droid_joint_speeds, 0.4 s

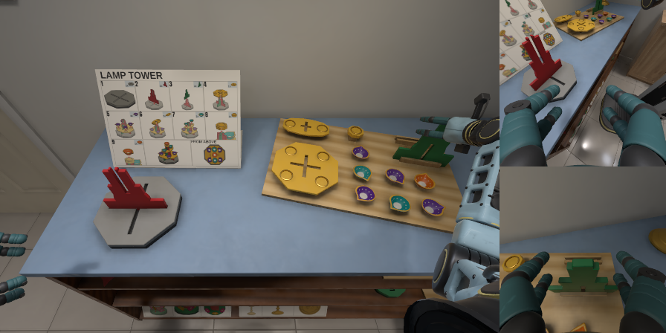R joints 13 33 44 80 31 -60 71, 495 -704 952, 72 -39 -58, -48 -88 0, 93, tips 19 -55 131, 19 55 131, -19 55 131, -19 -55 131. L joints -31 55 38 113 115 -86 19, 363 324 992, 21 -79 -58, -96 -26 0, 64, tips 19 40 131, 19 -40 131, -19 -40 131, -19 40 131. Torso joints 712. Base. Head -15 49. Camera 127 -21 1409, 63 -17 -76, -27 -96 0

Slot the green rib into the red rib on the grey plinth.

[-0.02, -0.02, -0.01, -0.04, 0.01, 0.07, -0.02, 0.16, 0.000, 0.000, 0.000, 0.000, 0.000, 0.000, 0.000, 0.000, 0.000, 0.000, 0.000, 0.000, 0.00, 0.00, 0.00, 0.00, 0.00, 0.00, 0.00, 0.43, 0.000, 0.000, 0.000, 0.000, 0.000, 0.000, 0.000, 0.000, 0.000, 0.000, 0.000, 0.000, 0.000, 0.000, 0.000, 0.000, 0.00, 0.00]
